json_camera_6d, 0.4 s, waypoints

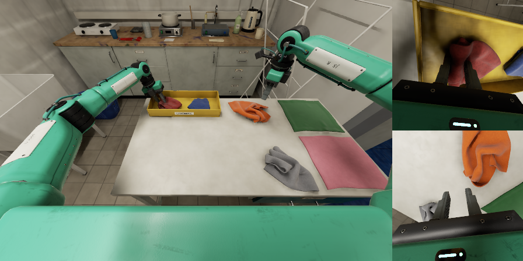R 312 -161 584, 1 62 79, 58 -65 50, 30. L -212 -181 809, 32 59 74, 95 -19 -26, 28. Base. Head 0 52. Camera 1426, 0 -62 -79
{"right": {"position": [0.312, -0.161, 0.584], "rotation": [-0.818, -0.450, 0.359, 0.576, -0.645, 0.502], "gripper": 0.030}, "left": {"position": [-0.212, -0.181, 0.809], "rotation": [0.011, -0.782, 0.623, 0.946, -0.193, -0.259], "gripper": 0.028}, "base": [0.000, 0.000, 0.000], "head": [-0.001, 0.901]}

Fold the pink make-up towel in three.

{"right": {"position": [0.312, -0.161, 0.584], "rotation": [-0.818, -0.450, 0.359, 0.576, -0.645, 0.502], "gripper": 0.030}, "left": {"position": [-0.228, -0.215, 0.765], "rotation": [0.003, -0.787, 0.617, 0.971, -0.144, -0.188], "gripper": 0.028}, "base": [0.000, 0.000, 0.000], "head": [0.000, 0.901]}
